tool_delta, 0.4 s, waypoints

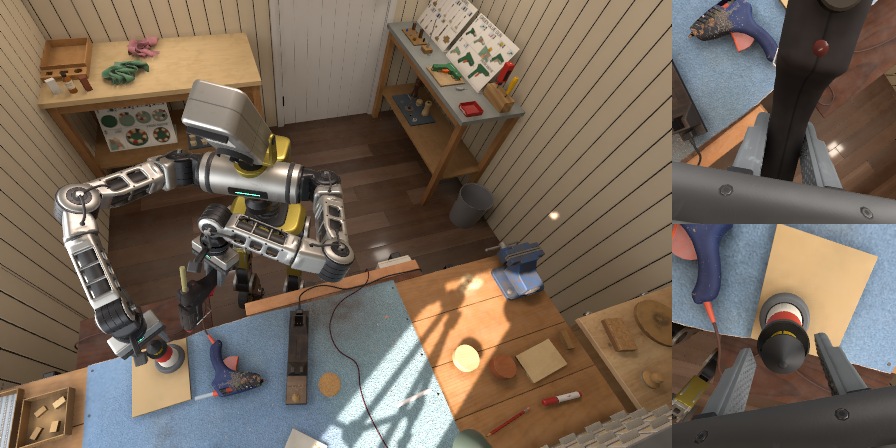R -406 976 235, 6 100 -6, -68 -1 -73, 58. L -247 852 387, -15 96 -23, -84 0 54, 28. Base. Camera 2030, 7 83 56, 100 -9 0

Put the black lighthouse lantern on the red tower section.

R500500498500500500509 L500500499500501500472 B500500500
